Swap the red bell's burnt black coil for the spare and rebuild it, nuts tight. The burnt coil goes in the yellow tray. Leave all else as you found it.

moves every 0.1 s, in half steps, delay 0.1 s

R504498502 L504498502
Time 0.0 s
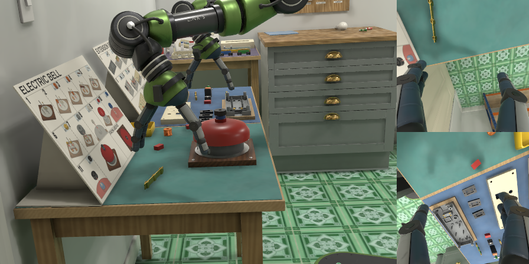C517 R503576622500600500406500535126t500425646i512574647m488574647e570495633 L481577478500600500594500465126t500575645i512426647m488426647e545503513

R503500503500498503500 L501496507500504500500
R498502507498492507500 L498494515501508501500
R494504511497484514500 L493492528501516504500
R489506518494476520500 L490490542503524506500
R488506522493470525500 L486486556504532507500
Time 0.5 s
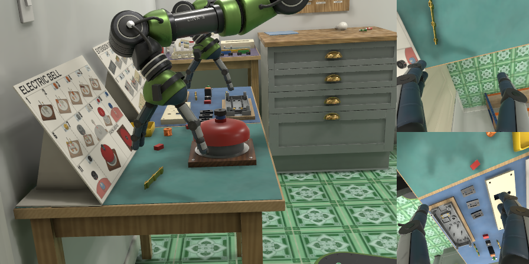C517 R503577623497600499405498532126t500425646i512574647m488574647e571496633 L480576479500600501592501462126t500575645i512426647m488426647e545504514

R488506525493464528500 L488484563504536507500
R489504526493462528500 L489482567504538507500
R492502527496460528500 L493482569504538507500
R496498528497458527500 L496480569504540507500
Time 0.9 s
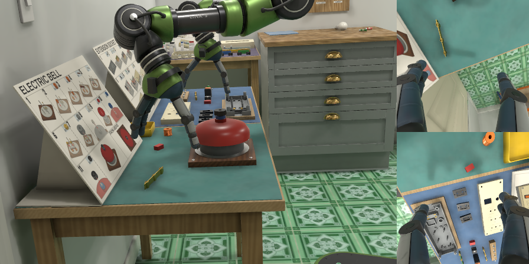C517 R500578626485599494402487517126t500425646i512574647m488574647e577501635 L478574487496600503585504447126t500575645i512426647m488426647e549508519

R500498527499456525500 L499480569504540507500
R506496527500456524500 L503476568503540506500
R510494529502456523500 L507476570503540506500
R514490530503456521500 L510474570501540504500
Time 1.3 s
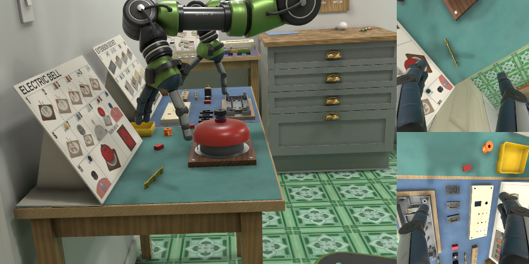C517 R499578630472595487405471491126t500425646i512574647m488574647e583506637 L477571500493600506569509428126t500575645i512426647m488426647e554511525

R519488529503454519500 L514474569501540504500
R524488529506454516500 L517472569500540503500
R528486531508454514500 L520472566500540503500
R533484532509454513500 L524470565500540503500
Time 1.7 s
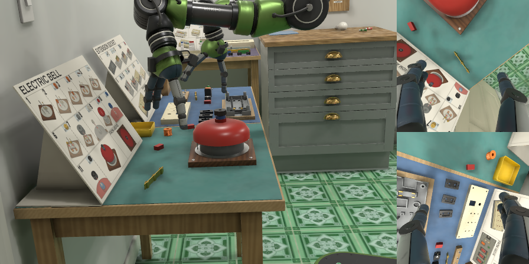C517 R501576635466592480414461467126t500425646i512574647m488574647e591511638 L478567511493599508551511415126t500575645i512426647m488426647e560515529

R537482534511454512500 L529470563500540503500
R542482534512454510500 L533468562499540501500
R548482535514452509500 L536466559499540501500
R552480536515452505500 L539466557497540500500
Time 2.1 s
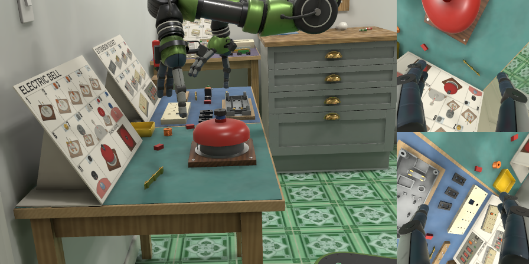C517 R505574639465591477426458447126t500425646i512574647m488574647e599515639 L481563520493599509533511406126t500575645i512426647m488426647e566517533

R556480538517454504500 L540464555499540501500
R561478539517454501500 L544464554497540500500
R565476541518454499500 L547462551497540500500
R569474542520456495500 L550462549494540500500
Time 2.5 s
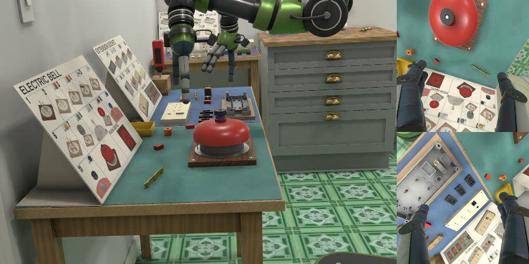C517 R515571646470592475447462424126t500425646i512574647m488574647e608519639 L488557530495599509508510401126t500575645i512426647m488426647e573520535

R575472546521456494500 L553462546494540500500
R579470547523458492500 L556460543494540500500
R582466547523458490500 L559458538496538498500
R586464549525458488500 L562456535494538497500
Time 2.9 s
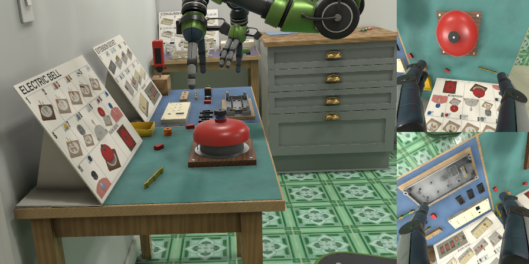C517 R526567653478595479467473410126t500425646i512574647m488574647e618521639 L496551538497600507486506401126t500575645i512426647m488426647e581521536

R590460550526460484500 L565456532493538498500
R593460551525462483500 L565456530493538498500
R593456548525466480500 L566456524493538498500
R582460542522470482500 L557460518493532498500
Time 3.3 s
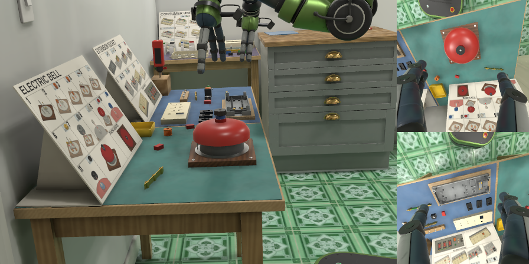C517 R538561660487598488485486402126t500425646i512574647m488574647e628523638 L505545543499600504468503405126t500575645i512426647m488426647e589523536

R567466534518478484500 L548468513494526500500
R546478523512484489500 L532480508496516498500
R525488512507492493500
hold
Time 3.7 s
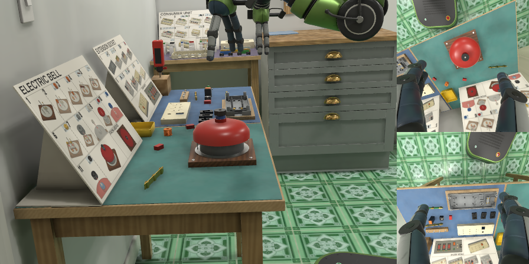C517 R552555668498600498501498400126t500425646i512574647m488574647e635523637 L514539546499600500451500413126t500575645i512426647m488426647e595523535

R503498500 L503498500500502500500
L501498499
hold
hold
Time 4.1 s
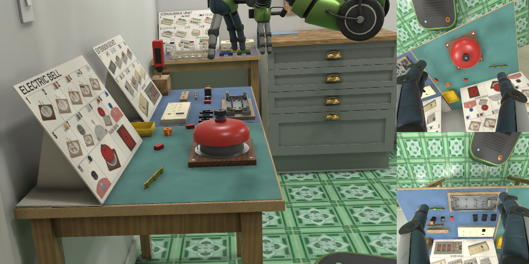C517 R553555669500600500503500400126t500425646i512574647m488574647e635523637 L515538546500600500449500414126t500575645i512426647m488426647e595523535

hold
R504498499 L504498499
hold
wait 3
B499505502
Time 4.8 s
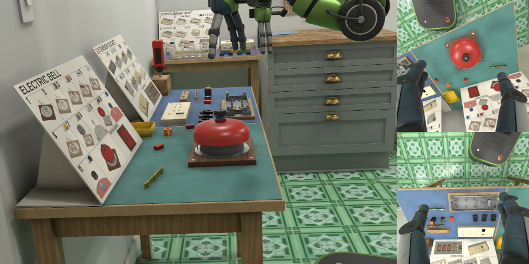C517 R553554668500600500503500400126t500425646i512574647m488574647e636523637 L515538546500600500449500414126t500575645i512426647m488426647e595523534

B498513506
B496523510
B495532514
B493540517
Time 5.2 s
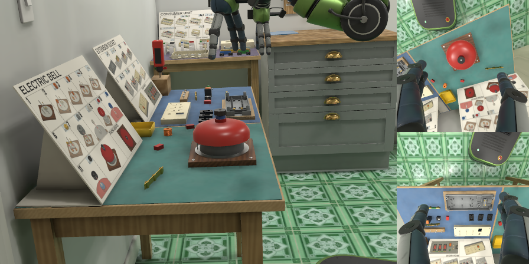C517 R551555662500600499505499400126t500425646i512574647m488574647e634523632 L515538539500600499451499413126t500575645i512426647m488426647e595523529

B492547521
B491553524
B490559526
B489563528
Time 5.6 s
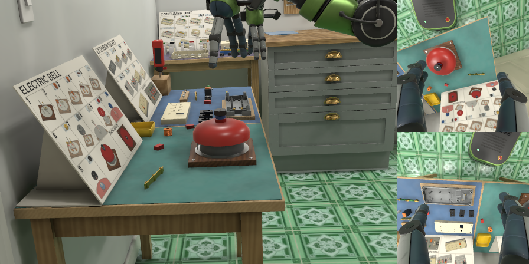C517 R542554635500600500511500401126t500425646i512574647m488574647e627523614 L514538510500600500456500410126t500575645i512426647m488426647e595523508

B488566529
B487568530
B487569531
B488568531
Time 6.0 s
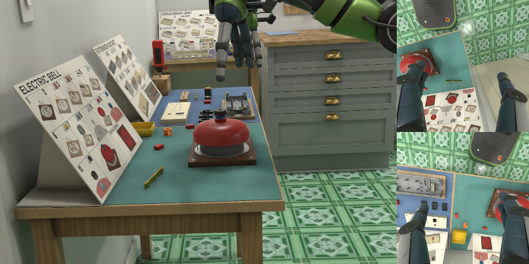C517 R533555600500600500519500402126t500425646i512574647m488574647e620523586 L515538473500600500464500407126t500575645i512426647m488426647e596523478

B489566529
B489562527
B490558526
B491552524
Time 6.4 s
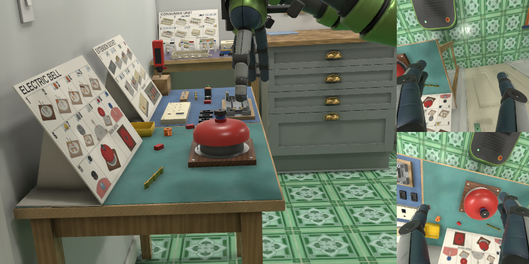C517 R527554564500600500527500404126t500425646i512574647m488574647e615523557 L520538436500600500472500404126t500575645i512426647m488426647e600523448

B492546521
B493538517
B495530513
B497521509
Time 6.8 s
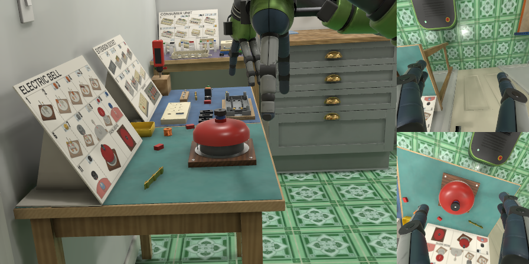C517 R525554540500600500533500405126t500425646i512574647m488574647e613523537 L525538411500600500477500403126t500575645i512426647m488426647e605523427

B498512506
L501498507
hold
hold
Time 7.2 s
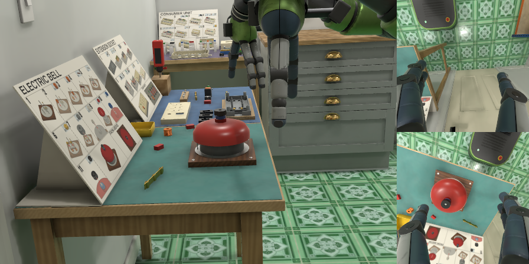C517 R524554534500600500534500406126t500425646i512574647m488574647e612523530 L526538406500600500479500402126t500575645i512426647m488426647e606523420

hold
hold
hold
Rt500499499i500502499m500502499
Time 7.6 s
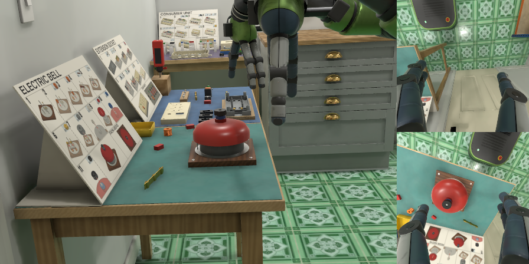C517 R524554535500600500534500406126t500425646i512574647m488574647e612523530 L526538407500600500479500402126t500575645i512426647m488426647e606523420

Rt500492496i500508496m500508496
Rt500482490i500518490m500518490
Rt500476484i500524485m500524485
Rt500479485i500522485m500522485
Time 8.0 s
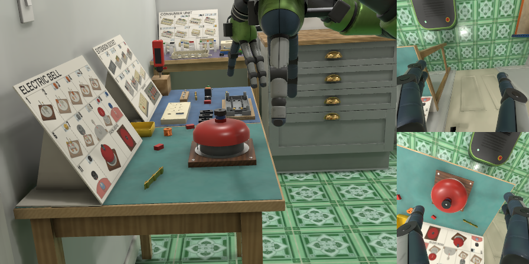C517 R524554534500600500534500406126t500418642i512580643m488580643e612523530 L526538406500600500479500402126t500575645i512426647m488426647e606523420

Rt500487489
hold
hold
hold
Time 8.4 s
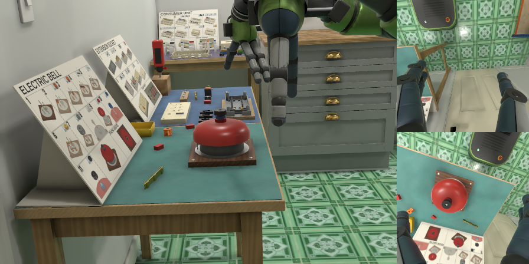C517 R524554534500600500534500406126t500398628i512602629m488602629e612523530 L526538406500600500479500402126t500575645i512426647m488426647e606523420

L503496500
R503500500e503490500 L503490500e500490500
Re504482502 L503482500e500482500
Re506476500 L503476500e500476500
R503498500 L503480500e500478500
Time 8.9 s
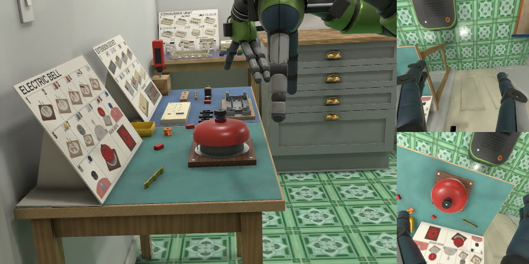C517 R524554534500600500534500406126t500399628i512602629m488602629e613522530 L526536406500600500479500402126t500575645i512426647m488426647e606522420

hold
hold
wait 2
R497502503500504500500t500508505i500492505m500492505
R494506505500510500500t500513509i500487508m500487508
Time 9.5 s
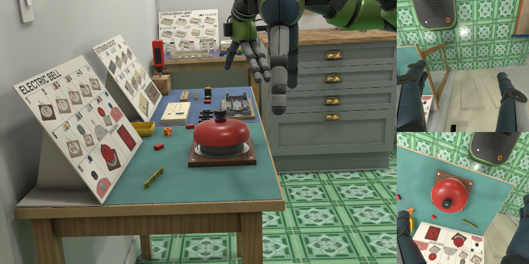C517 R524554534500600500534500406126t500399628i512602629m488602629e613519531 L526535406500600500479500402126t500575645i512426647m488426647e606519420

R491508508500514500500t500513509i500487508m500487508
R490510509500518500500t500512509i500488508m500488508
R487510509500518500500t500512508i500489507m500489507
R485510511500520500500t500512507i500488508m500488508
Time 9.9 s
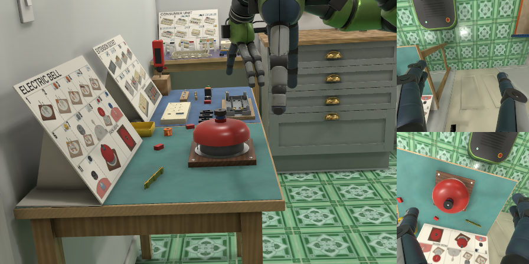C517 R523555535500600500529500404126t500411636i512590636m488590636e611519530 L526534406500600500479500402126t500575645i512426647m488426647e606519420

R488510511500520500500t500513505i500488507m500488507
R488510511500520500500t500512503i500489505m500489505
R488510511500520500500t500510502i500488503m500488503
R488510511500520500500t500514500i500490501m500490501
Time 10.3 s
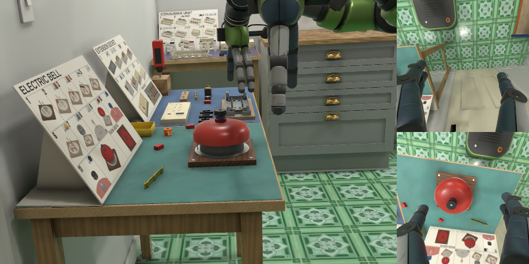C517 R521557537500600500518500402126t500425644i512577645m488577645e608519530 L526535406500600500479500402126t500575645i512426647m488426647e606519420

R488510511501520501500t500513500i500487500m500487500
R485510511501520501500t500512500i500488500m500488500
R487512509500520500500t500512500i500488500m500488500
R487512509500520500500t500512500i500488500m500488500
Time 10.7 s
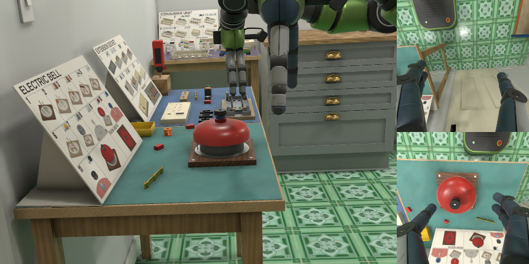C517 R518559539500600500506500400101t500442645i512561647m488561647e604519530 L526534406500600500479500402126t500575645i512426647m488426647e606519420

R488512511500518500500t500512500i500488500m500488500
R487510512500518500500t500512500i500488500m500488500
R488510511500518500500t500512500i500488500m500488500
R485510511500520500500t500512500i500488500m500488500
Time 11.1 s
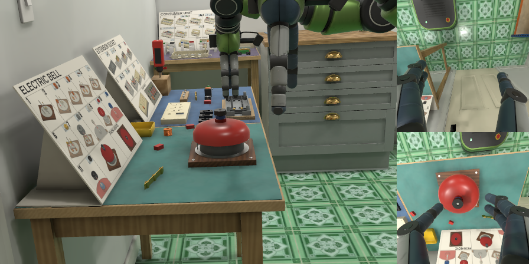C517 R516562540500600500495500400074t500456645i512547647m488547647e600518530 L526535406500600500479500402126t500575645i512426647m488426647e606519420

R488510511500520500500t500505500i500488500m500488500
R488510511500520500500t500505500i500495500m500495500
R488510511500520500500i500495500m500495500
R487510509500520500500t500504500i500498500m500498500
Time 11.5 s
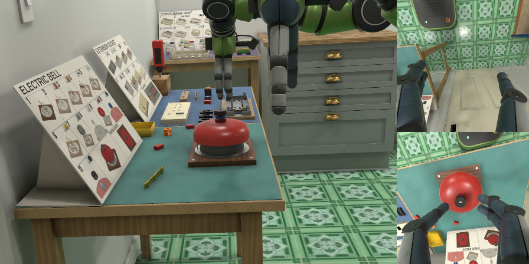C517 R514563542500600500485500401053t500465646i512535647m488535647e596518530 L526534406500600500479500402126t500575645i512426647m488426647e607519420

R487512509500520500500t500511498i500492499m500492499
R488512511500520500500t500503500i500498500m500498500
R488518511501518501500t500498500
R488524511501518501500
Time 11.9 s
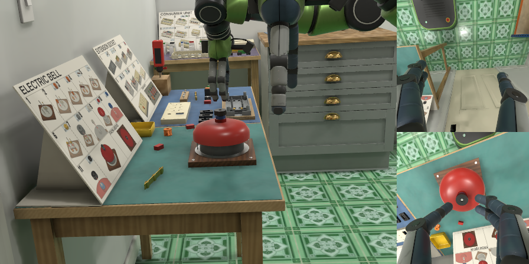C517 R511565544500600500473500404039t500474645i512529646m488529646e592517530 L526534406500600500479500402126t500575645i512426647m488426647e607519420

R491536508
R494544505500508500500
R500546503
R501540501
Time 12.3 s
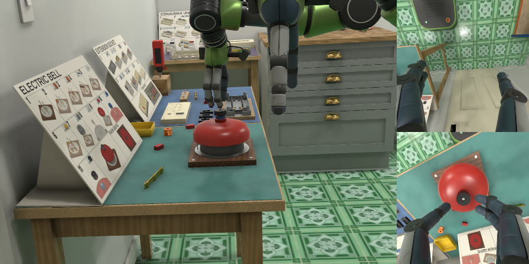C517 R509571545500600500466500406045t500468645i512531647m488531647e590516530 L526534406500600500479500402126t500575645i512426647m488426647e607519420

R501526499
hold
R501504499
hold
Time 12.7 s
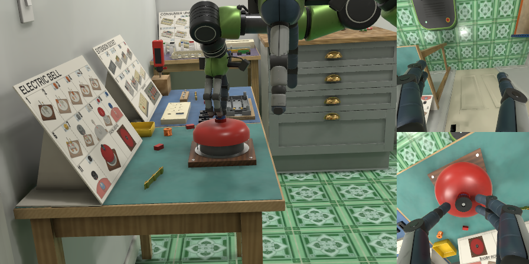C517 R509576545500600500465500406045t500468645i512531647m488531647e589516530 L526534406500600500479500402126t500575645i512426647m488426647e607519420

hold
hold
R506500500
R507500499
hold
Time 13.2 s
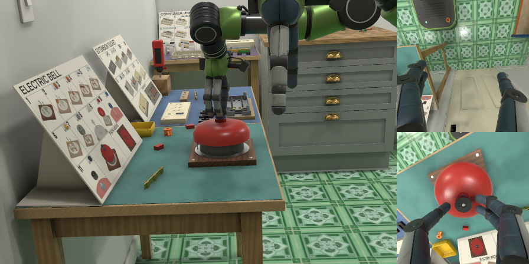C517 R509576545500600500465500406045t500468645i512531647m488531647e589516530 L526535406500600500479500402126t500575645i512426647m488426647e607519420

hold
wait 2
Rt500508500i500492500m500492500
Rt500512500i500488500m500488500
Rt500512500i500488500m500488500
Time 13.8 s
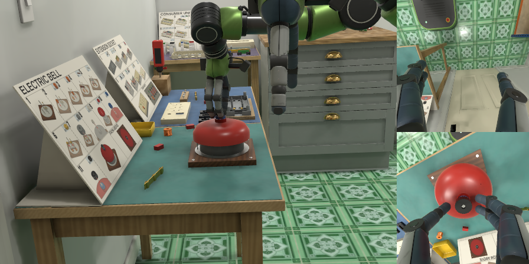C517 R510576545500600500465500406044t500469645i512530647m488530647e590516530 L526534406500600500479500402126t500575645i512426647m488426647e607519420

Rt500512500i500488500m500488500
Rt500503499i500498499m500498499
Rt500513494i500491496m500489496
Rt500524487i500482491m500481491
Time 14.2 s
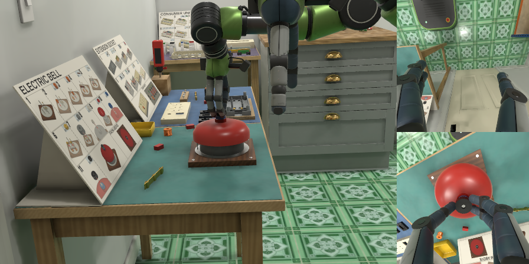C517 R510576545500600500465500406023t500479646i512519647m488520648e590516530 L526534406500600500479500402126t500575645i512426647m488426647e607519420

Rt500529484i500478490m500476489
R501498499499478501500t500527486i500479491m500477490
R501496499499438501500t500528486i500478491m500476490
R501496499499398501500t500527486
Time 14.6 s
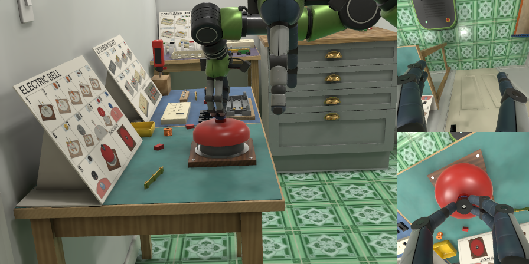C517 R510577545500600500467500406020t500482644i512518646m488519646e590516530 L526534406500600500479500402126t500575645i512426647m488426647e607519420

R501496499501374501500
R501496499501364501500
R500496497501362501500
R501496499503384503500
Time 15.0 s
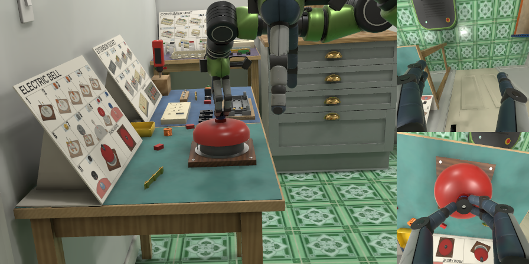C517 R509577545500600499517499401020t500481644i512518646m488519646e600518530 L526534406500600500479500402126t500575645i512426647m488426647e607519420

R501496499503426503500
R501496499503464503500
hold
hold
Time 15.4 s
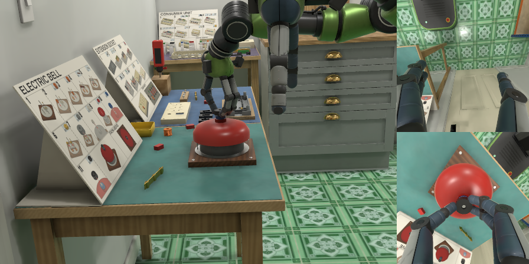C517 R509577545500600500570500428020t500481644i512518645m488519646e608519531 L526534406500600500479500402126t500575645i512426647m488426647e607519420

hold
Rt500521491i500484494m500482493
Rt500507497i500494498m500494498
Rt500499500i500501500m500501500
Rt500498500i500502500m500502500
Rt500497500i500503500m500503500
Rt500497500i500504500m500504500
Rt500486500i500514500m500513500
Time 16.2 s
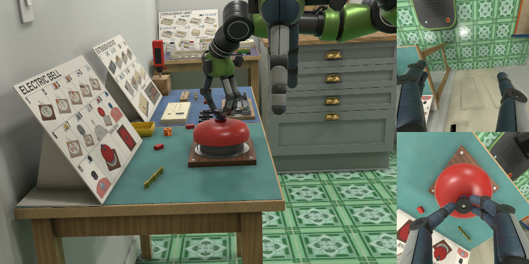C517 R509576545500600500571500429026t500478644i512520646m488522646e608519531 L526534406500600500479500402126t500575645i512426647m488426647e606519420

Rt500479501i500523500m500520500
Rt500474501i500527500m500525500
Ri500519500
hold
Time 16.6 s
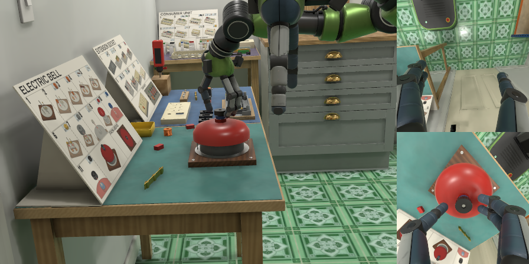C517 R509576545500600500571501429055t500463645i512535646m488535647e608519531 L526535406500600500479500402126t500575645i512426647m488426647e606519420

Ri500504500
hold
Rt500499500
R506498500
R517498501499500499500
